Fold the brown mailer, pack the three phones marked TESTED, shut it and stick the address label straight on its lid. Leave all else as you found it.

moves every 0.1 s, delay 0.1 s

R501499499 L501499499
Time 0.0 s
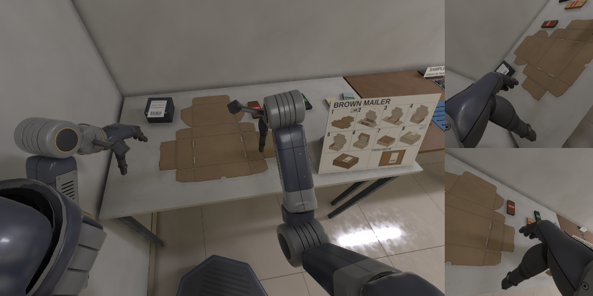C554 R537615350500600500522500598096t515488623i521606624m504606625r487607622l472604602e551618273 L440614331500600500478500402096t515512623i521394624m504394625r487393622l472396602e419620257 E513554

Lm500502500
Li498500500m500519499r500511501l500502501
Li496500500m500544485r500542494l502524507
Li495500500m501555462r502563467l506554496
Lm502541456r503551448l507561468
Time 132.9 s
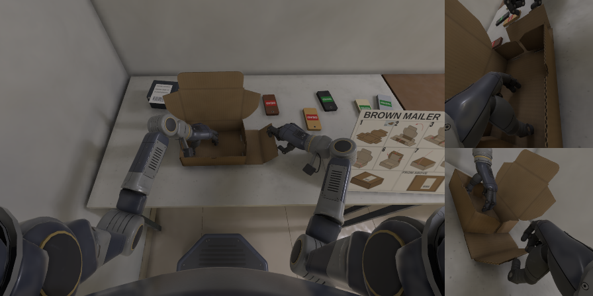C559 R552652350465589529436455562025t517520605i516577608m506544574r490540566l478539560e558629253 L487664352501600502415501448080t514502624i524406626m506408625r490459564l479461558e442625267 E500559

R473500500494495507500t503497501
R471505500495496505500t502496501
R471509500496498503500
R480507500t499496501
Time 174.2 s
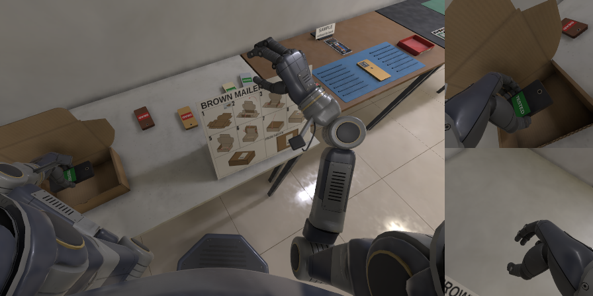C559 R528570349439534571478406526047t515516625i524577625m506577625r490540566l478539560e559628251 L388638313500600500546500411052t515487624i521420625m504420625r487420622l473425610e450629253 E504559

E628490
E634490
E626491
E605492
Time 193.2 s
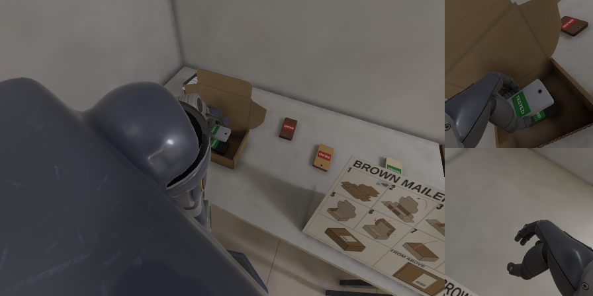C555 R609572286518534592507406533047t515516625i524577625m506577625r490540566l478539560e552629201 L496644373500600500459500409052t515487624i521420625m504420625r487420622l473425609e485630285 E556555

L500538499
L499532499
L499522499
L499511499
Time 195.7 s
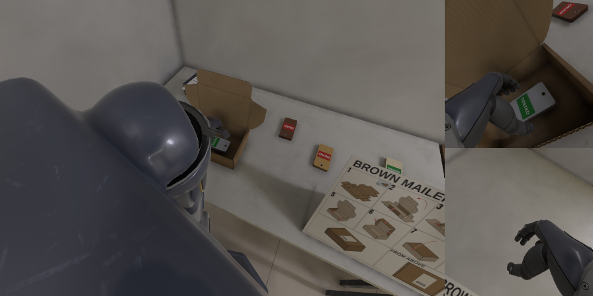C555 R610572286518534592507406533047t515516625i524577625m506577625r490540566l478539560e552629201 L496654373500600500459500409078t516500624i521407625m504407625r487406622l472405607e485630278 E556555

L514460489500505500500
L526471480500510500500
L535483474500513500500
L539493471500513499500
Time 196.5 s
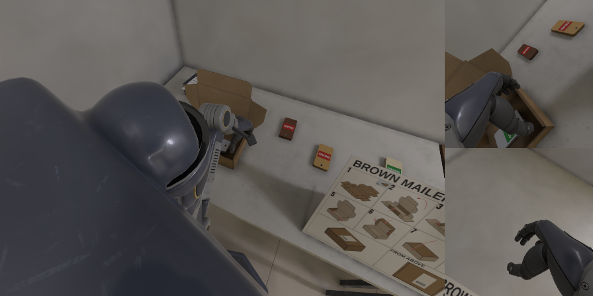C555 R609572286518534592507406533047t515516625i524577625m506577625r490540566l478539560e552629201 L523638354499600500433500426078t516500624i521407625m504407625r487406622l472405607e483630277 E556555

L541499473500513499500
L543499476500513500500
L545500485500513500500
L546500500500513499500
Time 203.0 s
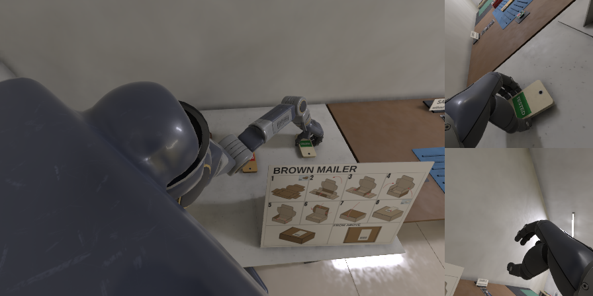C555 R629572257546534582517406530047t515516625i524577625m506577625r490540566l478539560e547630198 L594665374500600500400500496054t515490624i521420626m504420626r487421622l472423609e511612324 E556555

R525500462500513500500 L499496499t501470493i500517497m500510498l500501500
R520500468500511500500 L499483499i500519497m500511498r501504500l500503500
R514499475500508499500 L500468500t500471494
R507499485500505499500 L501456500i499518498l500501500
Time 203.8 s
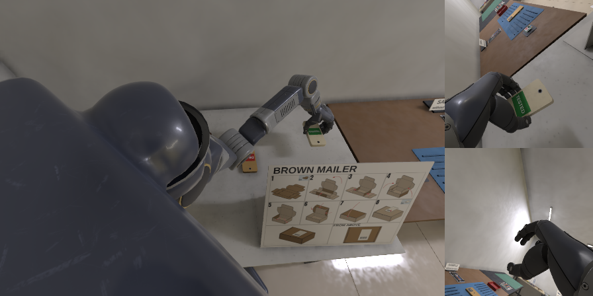C555 R643572236564534569523406525047t515516625i524577625m506577625r490540566l478539560e549630199 L596642374500600500400500498052t516487624i521419626m504419625r488419622l472424609e512608328 E556555

L530459508500506500500
R499499499 L533461502500506500500
L534464491500506500500
L530472475500505500500
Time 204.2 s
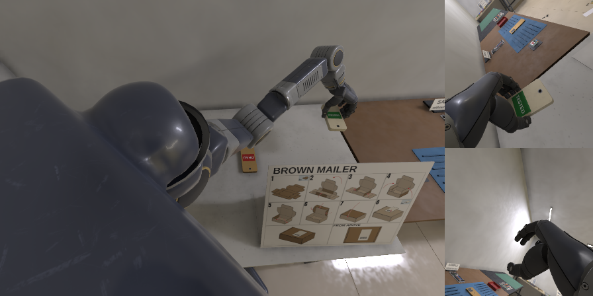C555 R642572237564534569523406525047t515516625i524577625m506577625r490540566l478539560e549630199 L608624377500600500400500506052t516487624i521420626m504419625r488419622l472424609e524591335 E556555

L525479463500505499500
L522484456500506499500
L520486454500506500500
L519488455500505500500e511499489
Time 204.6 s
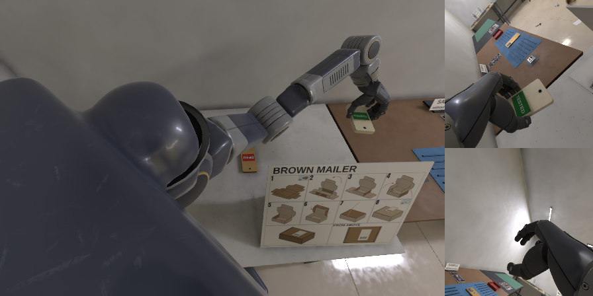C555 R642571237564534569523406525047t515516625i524577625m506577625r490540566l478539560e549630199 L621614363500600500401500515052t515487624i520420626m504419625r488419622l472424609e532585332 E556555

L518489458500505500500
L514490465500504500500
L510492473500503499500
L505495485500502499500
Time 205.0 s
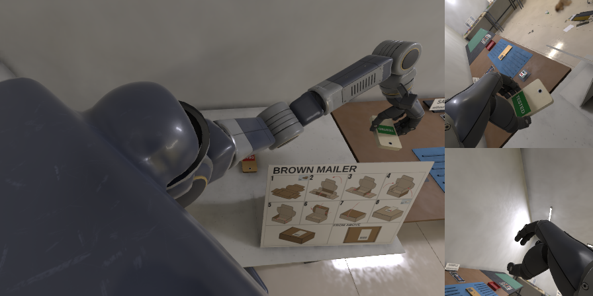C555 R642571237564534569523406525047t515516625i524577625m506577625r490540566l478539560e549630199 L629609345500600500402500522052t515487624i520420626m504419625r488419622l472424609e537585327 E556555

Lt499470493i500517497r500504499
hold
hold
hold
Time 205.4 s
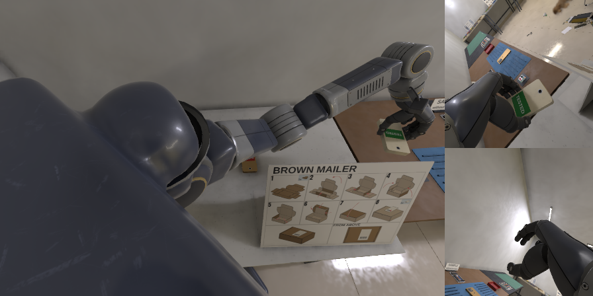C555 R642571237564534569523406525047t515516625i524577625m506577625r490540566l478539560e549630199 L631608341500600500403500524052t514487624i521420625m504419625r488419622l472424609e538585326 E556555

hold
hold
L498499500
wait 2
L498499499
hold
B499500502
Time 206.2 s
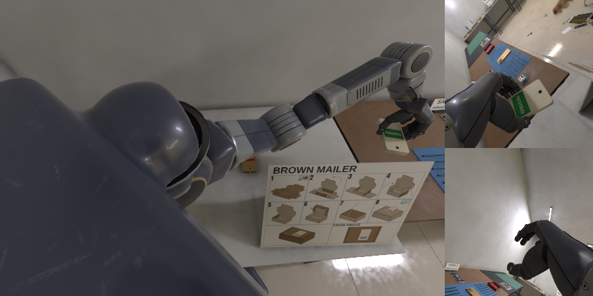C555 R642571237564534569523406525047t515516625i524577625m506577625r490540566l478539560e549630199 L630609341500600500403500524052t514487624i521420625m504419625r487419621l472424609e538585326 E556555

B497502508
B493505517
Lt502470494m501509499r500504500 B488507527
B484508536
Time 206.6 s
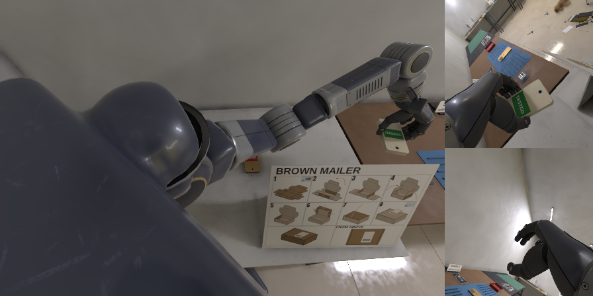C555 R642572237563534569523406525047t515516625i524577625m506577625r490540566l478539560e548630200 L630609341500600500403500524052t514487624i521420625m504419625r487419621l472424609e537585326 E556555

B481510544
B479512551
B476514558
B473515564
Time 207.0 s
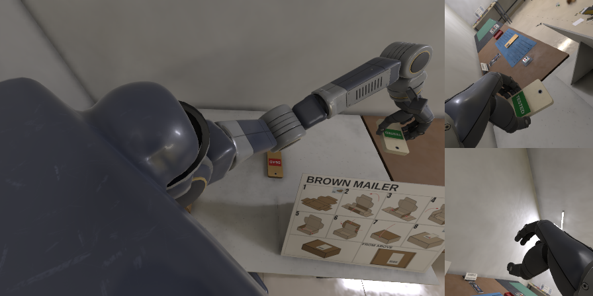C555 R642571236564534569523406525047t515516625i524577625m506577625r490540566l478539560e549630199 L630608341500600500403500524052t514487624i521420625m504419626r487419622l472424609e538585326 E556555

B470516569
B468516573
B467517577
B466517579
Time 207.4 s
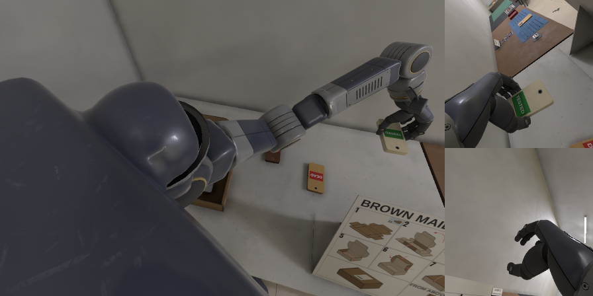C555 R642571236564534569523406525047t515516625i524577625m506577625r490540566l478539560e549630199 L630609341500600500403500524052t514487624i521420625m504419626r487419622l472424609e538585325 E556555

B465518580
B465518580
B466518579
B467517577
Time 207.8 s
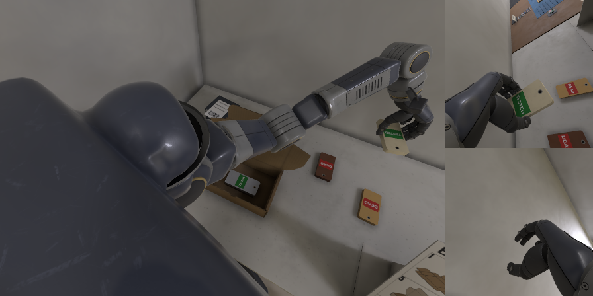C555 R642571236564534569523406525047t515516625i524577625m506577625r490540566l478539560e549630199 L630609341500600500403500524052t514487624i521420625m504419626r487419622l472424609e538585325 E556555

B469516574
B471515569
B473515564
B475514558
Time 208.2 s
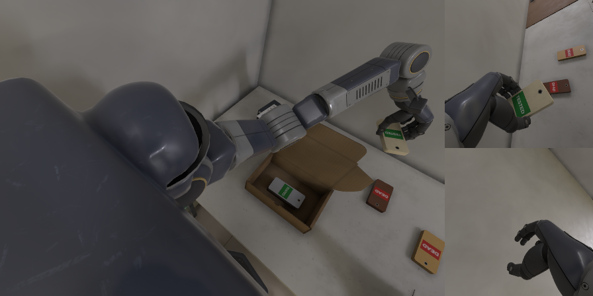C555 R642571236564534569523406525047t515516625i524577625m506577625r490540566l478539560e549630199 L630608341501600500403501524052t514487624i521420625m504419626r487419622l472424609e538585325 E556555

B478512552
B481510544
B485508536
B489506527
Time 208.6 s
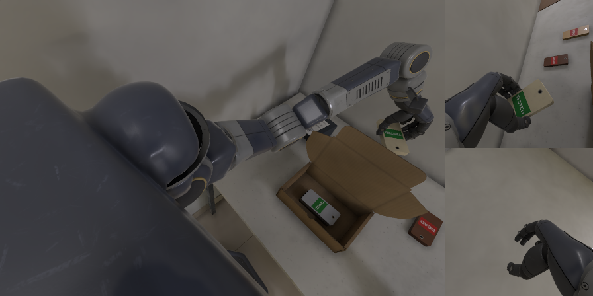C555 R643571237564534569523406525047t515516625i524577625m506577625r490540566l478539560e550630199 L631608341501600500403501524052t514487624i521420625m504419626r487419622l472424609e539585325 E556555

B492505518
B496503509
hold
hold
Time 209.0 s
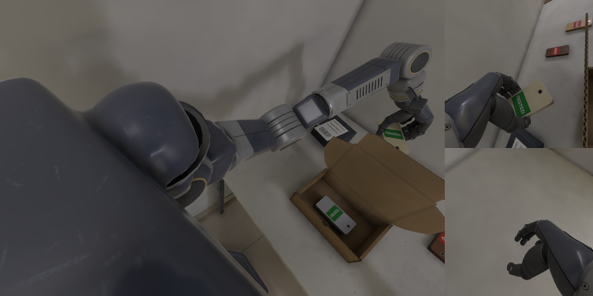C555 R643571237564534569523406525047t515516625i524577625m506577625r490540566l478539560e550630199 L631609341501600500403501524052t514487624i521420625m504419626r487419622l472424609e539585326 E556555

hold
hold
hold
hold
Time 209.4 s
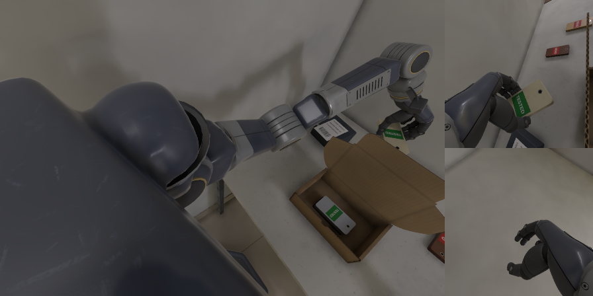C555 R642571237564534569523406525047t515516625i524577625m506577625r490540566l478539560e549630199 L630609341500600500403500524052t514487624i521420625m504419626r487419622l472424609e538585326 E556555

Lt503470493
hold
hold
L497499501
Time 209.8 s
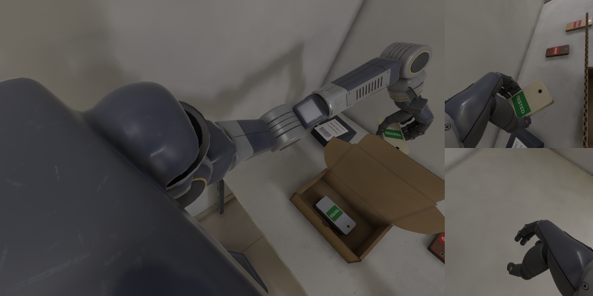C555 R642571237564534569523406525047t515516625i524577625m506577625r490540566l478539560e549630199 L630609341500600500403500524052t516487624i521420625m504419626r487419622l472424609e538585326 E556555

L489499511500498500500
L480499523500495500500
L472499533500494500500
L468499538500493500500
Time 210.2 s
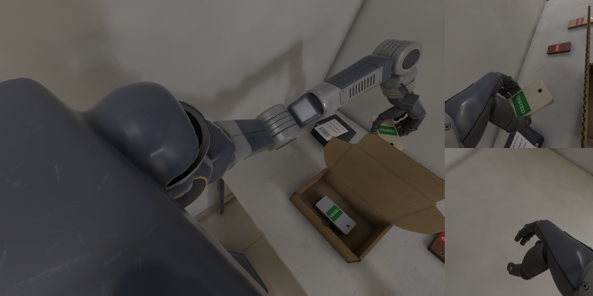C555 R642571237564534569523406525047t515516625i524577625m506577625r490540566l478539560e549630199 L626609346500600500402500520052t516486624i521419625m504419626r487419622l472424609e535587328 E556555

L467499540500493500500t500470494m500510498
L468499539500493500500
L468499539500493500500
L467499539500493500500
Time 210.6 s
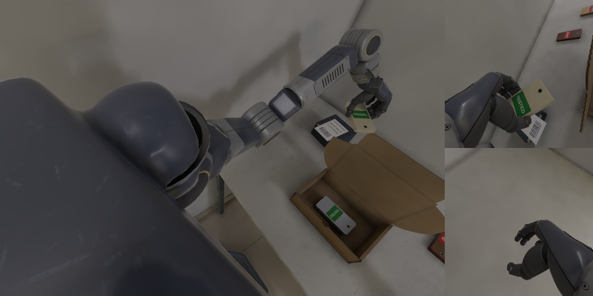C555 R642571237564534569523406525047t515516625i524577625m506577625r490540566l478539560e549630199 L613609363501600500400501510052t516487624i521420625m504419626r487419622l472424609e527590333 E556555

L466500538500493500500
L465501533500493500500
L462507516500492501500
L459513496500492501500
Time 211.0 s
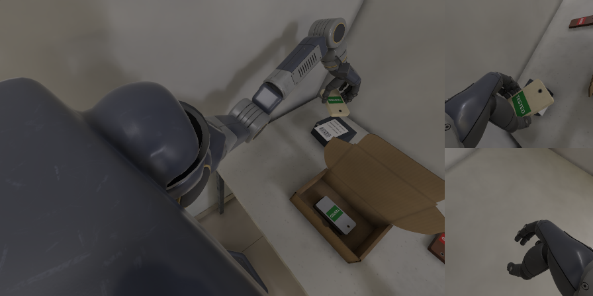C555 R642571237564534569523406525047t515516625i524577625m506577625r490540566l478539560e549630199 L598609380501600500400501499052t516487625i521420625m504419626r487419622l472424609e519592338 E556555

L463517477500493500500
L468518465500493500500e473539476
L471519461500493501500t500470493
L472519460500493501500
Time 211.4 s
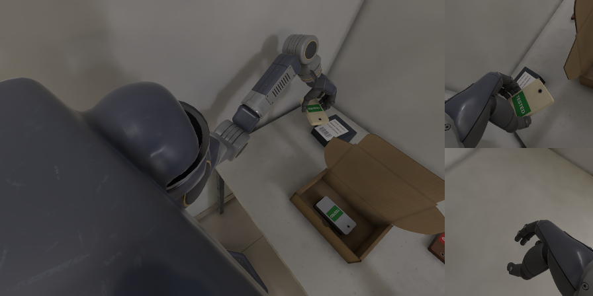C555 R642571237564534569523406525047t515516625i524577625m506577625r490540566l478539560e549630199 L582616373501600500401501487052t516487625i521420625m504419626r487419622l472424609e507608331 E556555

L472519460500493500500
L472519461499493500500
L473518460499493501500
L477518459500493501500
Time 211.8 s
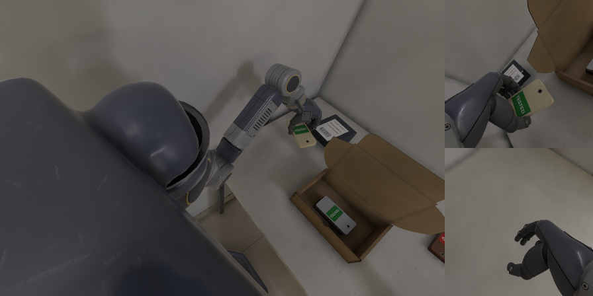C555 R643571237564534569523406525047t515516625i524577625m506577625r490540566l478539560e549630199 L570625356501600500403501476052t515487624i521420625m504419626r487419622l472424609e497622315 E556555

L489517456500493500500
L503514454500493500500
L518510456500493501500
L529507460499493501500
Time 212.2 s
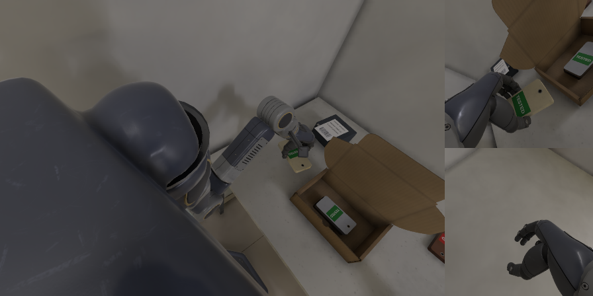C555 R643571237564534569523406525047t515516625i524577625m506577625r490540566l478539560e550630199 L565633338501600500406501465052t515487624i521420625m504419626r487419622l472424609e489629296 E556555

L533506462499493500500
L533505462500493500500
L533504462500493500500
L533504462500493499500
